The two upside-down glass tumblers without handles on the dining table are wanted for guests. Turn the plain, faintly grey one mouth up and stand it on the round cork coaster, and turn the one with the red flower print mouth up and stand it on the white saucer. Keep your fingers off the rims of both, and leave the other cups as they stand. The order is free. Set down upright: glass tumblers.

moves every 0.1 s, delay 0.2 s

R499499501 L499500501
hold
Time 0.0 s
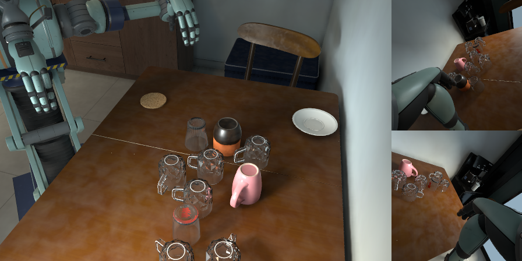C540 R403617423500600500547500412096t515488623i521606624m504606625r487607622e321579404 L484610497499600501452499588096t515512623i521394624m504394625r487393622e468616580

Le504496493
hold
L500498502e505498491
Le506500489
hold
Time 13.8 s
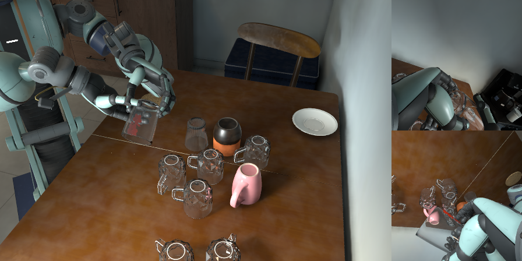C540 R468615400596511475503586550073t515503624i521591625m504592625r488593622e344607410 L469611400489551415401498512055t515490624i521422625m504420626r487427621e462649498

R501499502t500511500i500489500m500489500r500489500e509500506
Rt500501500i500501500m500501500r500494500 L499497501499500500500
Rt500513500i500496500m500500499
Rt502530495i500487498m500496498
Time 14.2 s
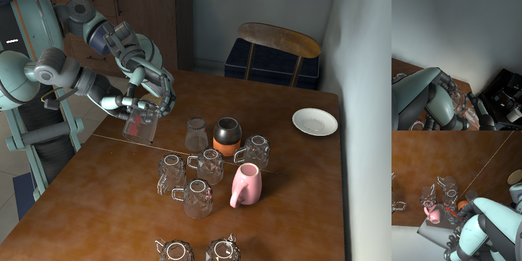C540 R469614400596510475504586550056t515509624i521581626m504581625r488581622e345605411 L469611400489551415401498512054t515490624i521422625m504420626r487427621e462649498

R499500502t503544489i499477496m500489498
Rt503541489
Rt503543487i499473495m500487498r500498500 L499499502
Rr500496500
hold
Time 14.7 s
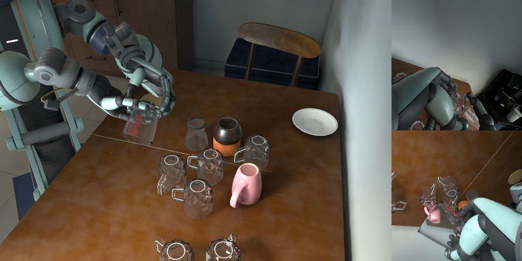C540 R469614400596510475504586550053t515513624i520582625m504581625r488580622e345605411 L469612400489550414401497512054t514490624i521422625m504420626r487426621e462650498

Ri500472494m501486497 Lt504469495r501502500
Rt503541487i500473494m501487497 Lt503475497i499514498m501508498r501501500
Rt503539489i500475495m500488498 Lt501490500i500505500m500503500r500501500
Rt503537490i499476496 Lt501500500i500499500m500499500r499500500
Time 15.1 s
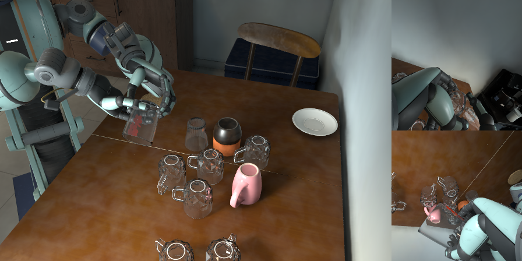C540 R469615400596510475504586550053t515514625i521582625m504581625r488576622e345605411 L469612400489550414401498512055t514491624i521422625m504420626r487426621e462650498

Rt503535491i499477496m500489498 Lt501500500r500499500
Rt503534491i499478496 Lt501500500i500499500m500499500
Rt502532492i500479496m501490498 Lt500501500i500499500m500499500r500499500
L499499501t500502500i500497500m500498500r500497500
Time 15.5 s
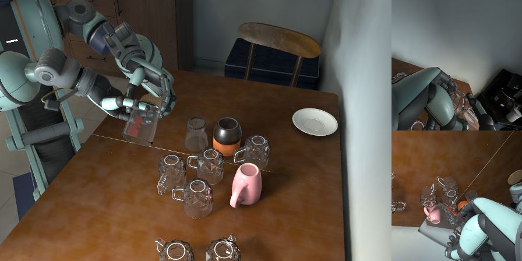C540 R469615400596510475504586550053t515513625i521582625m504581625r488576622e345605411 L469611400489550414401498512058t514493624i521420626m503418626r487425622e462650498

Lt501504500i500493500m500494500r500492500
Lt501502500i500494500m500496500r501489500
Rt502534491i499477496m500489498 Lt501499500
R498498502499500500500 Lt501500500i500497500m501497500r500493500
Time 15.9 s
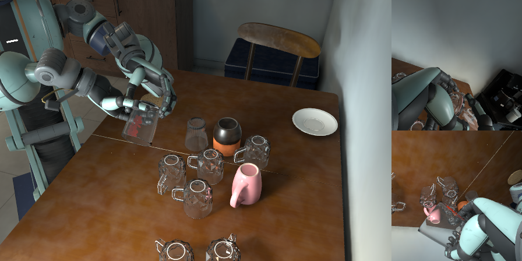C540 R469615400596510475504586550053t516514624i521582625m505581625r488576622e345605411 L469611400489550414401498512066t514496624i521415626m503414626r487417622e462650498

R498498502496500501500t502535491i499476496m500488498e506495504 L501496505501501500500t500504500i500494500m501494500r500493500
R498498502492499502500e504488504 L502492510t500508500i500491500m500491500r500491500
R498497503487498503500e506482505 L504487516501502501500t500509500i500490500m500491500r500491500
R499498503484498505500e505480508 L506486519502503501500
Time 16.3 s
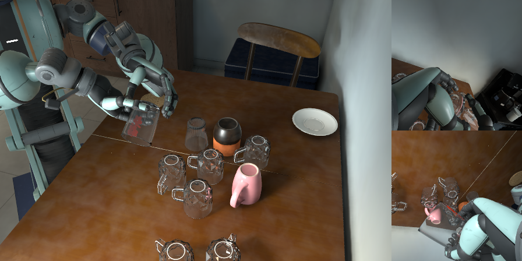C540 R469615400596510475503588547053t516514624i521582625m504582625r488576622e345604411 L469611401488551415401498512072t515497625i521410626m504410626r487409622e462649498

R499499502482498505500 L506485518502503501500
R499498502481498505500 L505486515500503501500
R498500502481498506500 L503489511499503502500
R498499502481498506500 L503490508498502502500
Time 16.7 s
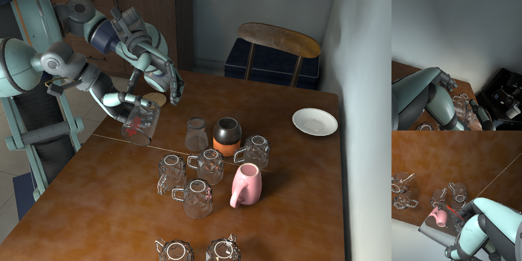C540 R470615400596510476496597526053t516514624i521582625m504582625r488576622e344595412 L472606408484552416401496516088t515505624i521401626m504402626r487402622e465646501

R499499503481498505500 L502491506497502502500
R499499503481498505500 L502491506497502502500
R498499502481499505500 L502491506497502502500
R498499501481499505500e509502507 L502490506497502502500
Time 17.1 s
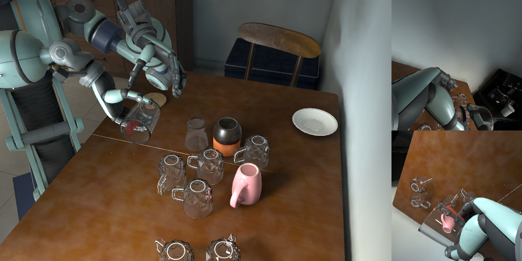C540 R470615400596511476487599495053t516514624i521582625m504582625r488576622e346588415 L473601411479549415402493520088t515505624i521401626m504402626r487402622e466645503

R498499502481498505500 L501492505
R499500502482498506500e510508506 L501493504500501501500
R499498501482498506500e510511505 L500494503502502501500
R499499501482498505500e509514503 L500495502503502500500
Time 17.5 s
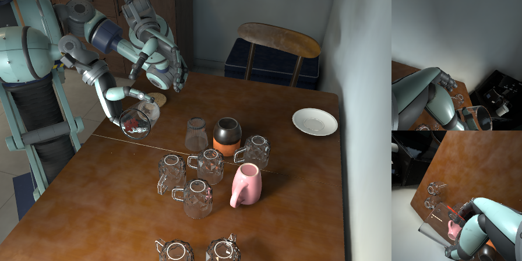C540 R469615400596512475481593468053t515514624i521582625m504582625r488576622e348586417 L474598412477546415403492522088t515505624i521401626m504402626r487402622e467644503

R498499502481498505500e508517502 L500495502503502500500
R498499502481498505500 L500496501503501500500
R499500502481498505500e509511504 L500496502503501500500
R499498501481498505500e509513503 L499495502503502499500
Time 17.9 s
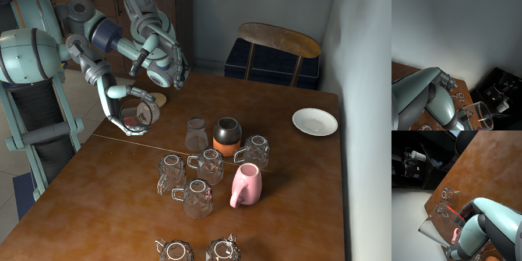C540 R469615400596513475475579444053t515514624i521582625m504582625r488576622e350590418 L474597413474550417403490524088t515505624i521401626m504402626r487402622e468641502

R498500501482498505500 L500495502503502500500
R498499501481498505500e506512502 L500496501503501500500
R499499502481498505500e507514502 L498498498505501499500
R499499502481498505500 L497499495506501498500
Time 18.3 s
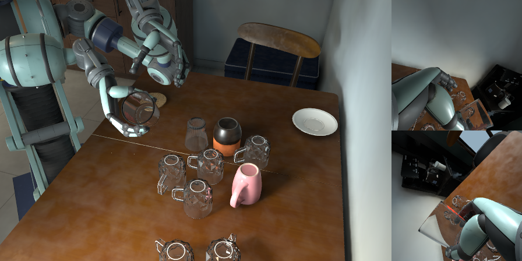C540 R469615400596513475472559424053t515514624i521582625m504582625r488576622e351591419 L474596413473554420404489526088t515505624i521401626m504402626r487402622e469638501

R499499501481498505500e507513502 L496501492507501498500
R499499501482499505500e506515502 L495502490507501498500
R499500502485499504500 L495502491507501498500
R499498501489499503500e504511501 L497501494505501499500
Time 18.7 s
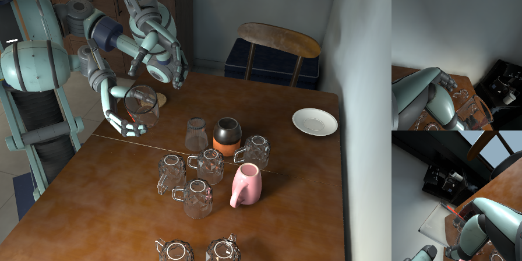C540 R469615400596513474471534410053t515514624i521582625m504582625r488576622e353595419 L473597410473562427404489526088t515505624i521401626m504402626r487402622e469633497

R498498501493499502500t504534491r500499500 L498500498
hold
hold
L499499501500500500500
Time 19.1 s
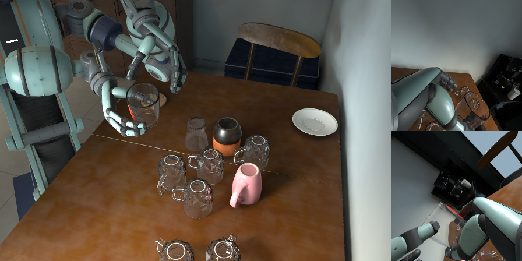C540 R469615400596513474472523407053t515514624i521582625m504582625r488576622e353596419 L473597408473566430404489526088t515505624i521401626m504402626r487402622e468631495

hold
L498502499
L497506497
L496511493
L496514489
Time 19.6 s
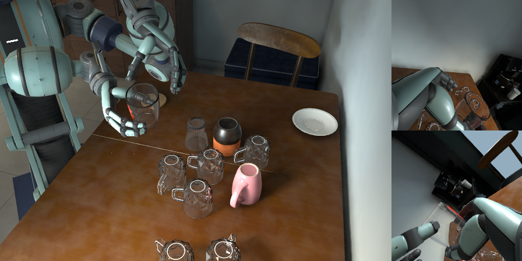C540 R469615400596513474472523407053t515514624i521582625m504582625r488576622e353596419 L472598407473566430404489526088t515505624i521401626m504402626r487402622e468632495

L495514488
L494513489t500499500r500501500
L495511491t500495500i500504500m500504500r500504500
L495509491t500492500i500507500m500507500r500508500
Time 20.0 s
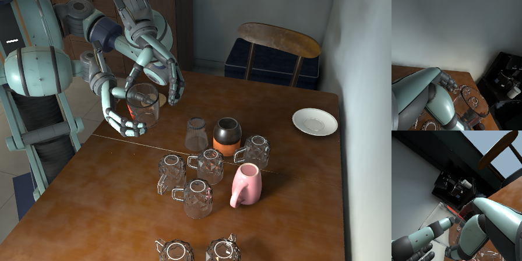C540 R469615400596513474472523407053t515514624i521582625m504582625r488576622e353596419 L471604402473566430404489527088t515505624i521401626m504402626r487402622e466636494

L496507493t500490500i500510500m500510500r500510500
L497505495t500490500i500510500m500511500r500511500
Lt500489500i500510500m500511500r500511500
Lt500503500i500509500m500505500r500505500
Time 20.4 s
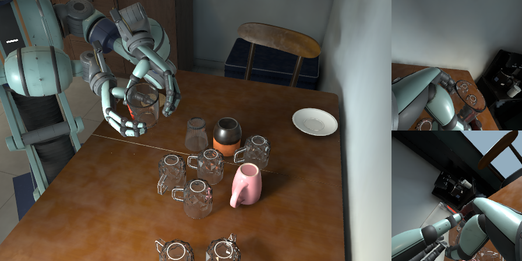C540 R469615400596513474472523407053t515514624i521582625m504582625r488576622e353596419 L469608398473566430404489526071t515496625i521410626m504411626r487411622e464638493

Lt500504500i500503500m500505500r500504500
Lt500500499i500499500m500501500r500503500
Lt501483499i500506499m500505498r500502500
Lt502466496i500516498m500509498r500503500
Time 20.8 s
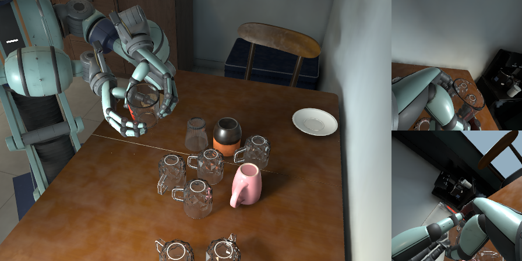C540 R469615400596513474472523407053t515514624i521582625m504582625r488576622e353596419 L469609398473566430404489526063t515497625i521419626m504418626r487418622e464638492

Rt503528494i499481497m500490498 Lt503455490i499523495m500514496
Rt501511499i500493500m500496500 Lt502458491
Rt500499500i500501500m500501500r500501500 Li499524495m500516496r500506499
Lt501463492i500522496m501515497
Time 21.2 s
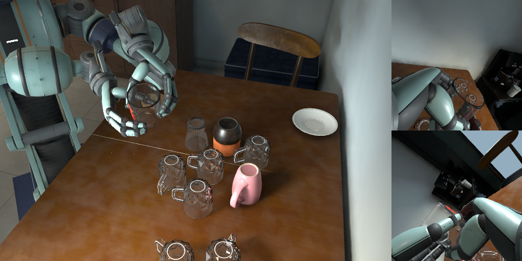C540 R469615400596513474472523407053t515513624i521582625m504581625r488576622e353596419 L469609398473566430404489526057t516491624i521420625m504419625r487421622e464638492

Ri500501500m500501500r500502500 Lt501467494i500519497m501514497
Rt500501500i500501500m500501500r500502500 Lt500471496i500516498m501512498r501504499
Rt500499500i500502500m500503500r500503500 Lt499475497i500514498m500511498
Rt501494500i500506500m500506500r500508500 Lt499477497i500513498m500510498r501503500
Rt501493500i500505500m500505500r500509500 Lt499479497
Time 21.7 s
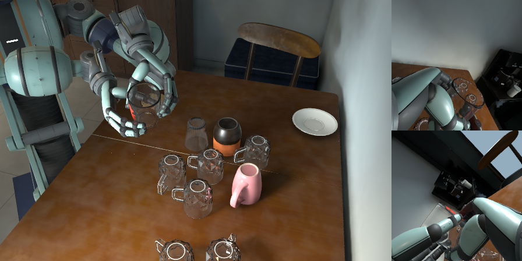C540 R469615400596513474472523407059t515510624i521585625m504584625r487578622e353596419 L469609398473566430404489526057t516492624i521420625m504419625r488422621e464638493

Rt500496500i500502500m500502500 Lt499479498i500512499
Rt500498500i500502500m500502500r500505500 L498498501t500476497i500513498m501510498
R496501503t500496500i500505500m500505500r500507500 L498496501t500473497i500514498
R491503505t500493500i500508500m500508500r500509500 L499493500m501511498
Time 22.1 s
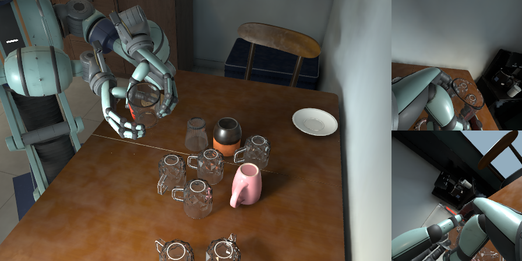C540 R469615400596513474472523407069t515505624i521589626m504588625r487587622e353596419 L469609398473566430404489526058t515493624i521420625m504420625r488422622e464638493

R483505508t500493500r500508500 L500489499r500504499
R478507511i500503500 L500486498t501473497
R475503513i500499500e486510487 L506484500500498499500
R474496515i500499500e487509488 L514485503500496499500
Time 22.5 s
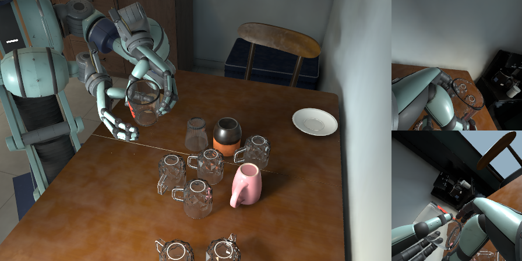C540 R463617402596513474472523407084t515497624i521597626m504596625r487597622e349596415 L470605397473566430404489526058t514493624i521421625m504420625r488422622e464635491

R477486516e488500491 L527491510499492499500
R480479517 L539499516498488498500
R484477516 L547505521498486497500e510503518
R487479514 L549509522499487497500
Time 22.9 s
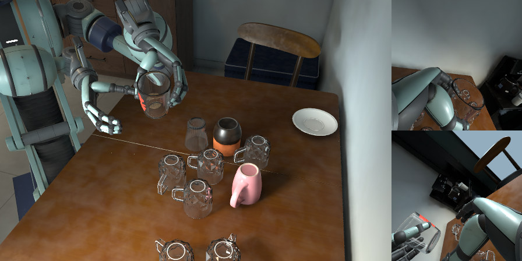C540 R454613408596513474472523407084t515497624i521596626m504596625r487597622e344595412 L481602400482566427402491516058t514493624i521421625m504420625r488422622e466632493

R490484510 L549512524499488498500
R493489507 L548513524498489498500
R496495504 L548514525498489498500
L548514526499490498500e505505517
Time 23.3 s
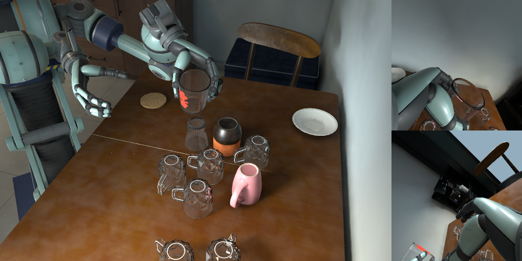C540 R450606412596513474471523407084t515497624i521596626m504596625r487597622e342591411 L499606408496565424400494501058t514493624i521421625m504420625r488422622e470634501

L547514527499490498500t502474497m500510498r500503500e505504518
R499499501 L546514527499491498500e504504517
L545515527498491499500e503503514
L546515528498491499500
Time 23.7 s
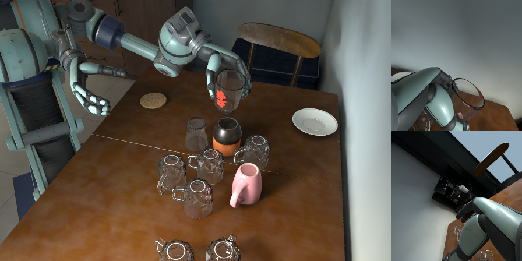C540 R449606412596513474472523407084t515497624i521596626m504596625r487597622e342590411 L522613419510563423401497485058t515493624i521421625m504420625r487422622e474638514

L546515529498491499500
L545515530499492498500
L544515530498492498500
L544515530498492499500
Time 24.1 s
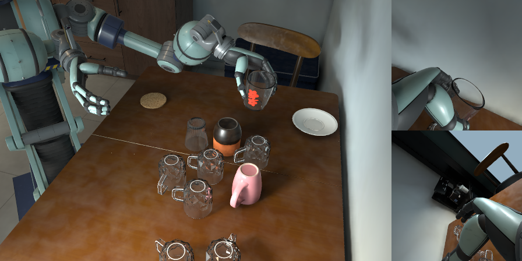C540 R449606412596513474472523407084t515497624i521596626m504596625r487597622e341590411 L542620430520561424404498473058t515493624i521421625m504420625r487422622e475639522

L544515531498492499500e502497503
L544516532498492498500e502496502
L543516532497492498500e501497499
L542516532497493498500
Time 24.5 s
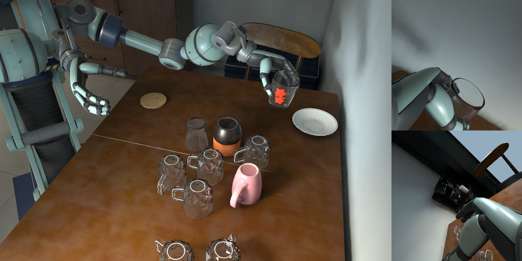C540 R449606412596513474472523407084t515497624i521596626m504596625r487597622e341590411 L559626441528559425407499464058t515493624i521421625m504420625r487422622e475639526

L541517533497493498500
L541517534496493497500
L539519535495493497500
L537520535495493497500
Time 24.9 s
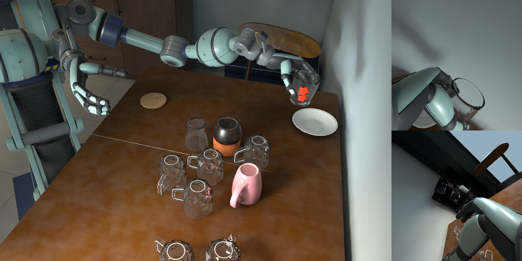C540 R449606412596513474472523407084t515497624i521596626m504596625r487597622e341590411 L580634456539554425411500454058t515493624i521421625m504420625r487422622e476638529

L533522532495494497500
L527522527496495498500
L516519520497497499500
L507513512
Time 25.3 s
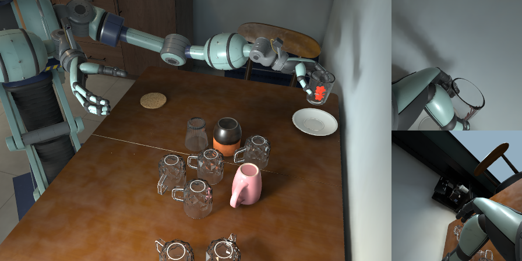C540 R449606412596513474472523407084t515497624i521596626m504596625r487597622e341590411 L594642467546548425415500448058t515493624i521421625m504420625r487422622e477636528

L501507506
hold
L496498502500499500500
hold
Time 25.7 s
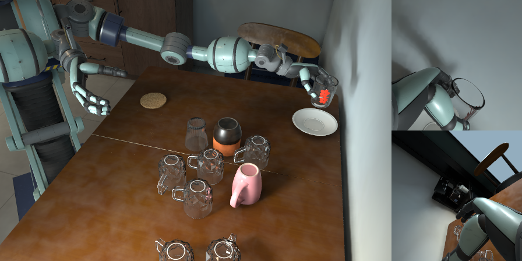C540 R449606412596513474472523407084t515497624i521596626m504596625r487597622e341590411 L599647471547547425416500446058t515493624i521421625m504420625r487422622e477634526

hold
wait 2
L495498502
hold
hold
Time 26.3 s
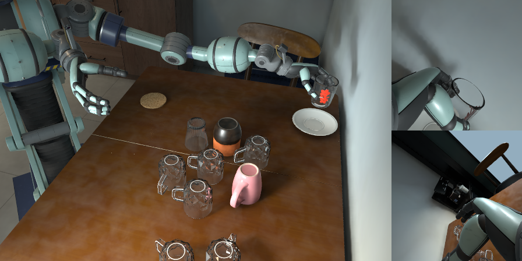C540 R449606412596513474472523407084t515497624i521596626m504596625r487597622e341590411 L599647471548547426416500446058t515493624i521421625m504420625r487422622e477634525

hold
R499501501 L496500503
R499507501e500512499 L496506503e500500490
R499515502e500521499 L496515502e500509490
R499523502e500528499 L496523503e500517488
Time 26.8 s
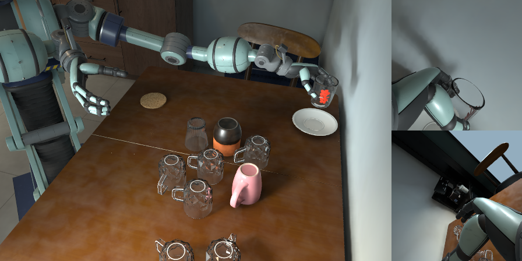C540 R449607412596513474472523407084t515497624i521596626m504596625r487597622e341591411 L599648471548547426416500446058t515493624i521421625m504420625r487422622e477634526

R500525501e500529498 L496525503e499518487
R499522501e500526498 L496522502e499515487
R499519501e500525499 L496518502e500514488
R499513502e499522499 L496512503e501513489
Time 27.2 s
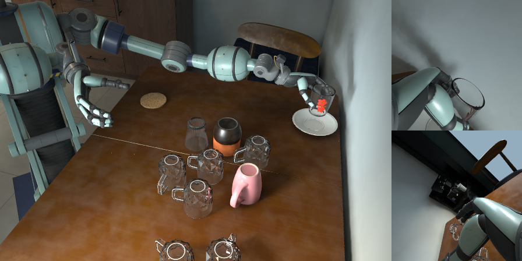C540 R450617412596513474472523407084t515497624i521596626m504596625r487597622e342601411 L599659471548547426416500446058t515493624i521421625m504420625r487422622e477643526

hold
Li499513498r500504499
hold
hold
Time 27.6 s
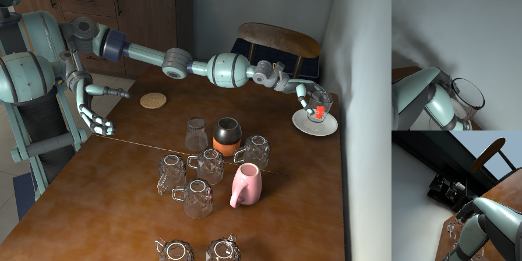C540 R450621412596513474472523407084t515497624i521596626m504596625r487597622e342606411 L599662471548547426416500446058t515493624i521421625m504420625r487422622e477648526

hold
L496501502
L495502502500500499500
L495504502499500497500
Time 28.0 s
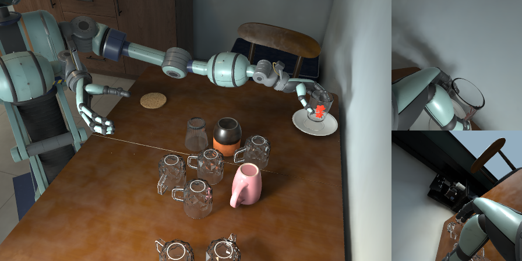C540 R450621412596513474472523407084t515497624i521596626m504596625r487597622e342605411 L599662471548547426416500446058t515493624i520420625m504420625r487422622e477648526

L496505502499500497500
L497505502499500497500
L496505502
L496504502
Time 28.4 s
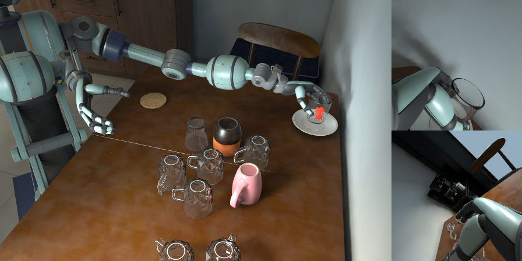C540 R450621412596513474471523407084t515497624i521596626m504596625r487597622e342605411 L599664471549545425416502446058t515493624i520420625m504420625r487422622e477650526

L496504502
L496504502
L496504503
L496503503
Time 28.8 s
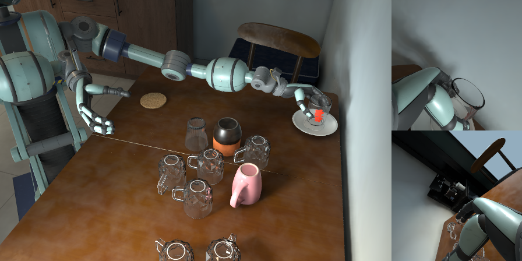C540 R450621412596513474472523407084t515497624i521596626m504596625r487597622e342605411 L599667471550544425416503446058t515493624i520420625m504420625r487422622e476651526

L495504503
L495504503
L496504503
L496504502
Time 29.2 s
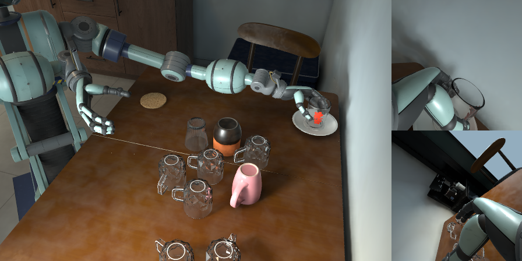C540 R450621412596513474472523407084t515497624i521596626m504596625r487597622e342605411 L599669471550544425416503446058t515493624i520420625m504420625r487422622e476652526

L495505502
L496498503t499473497
hold
hold
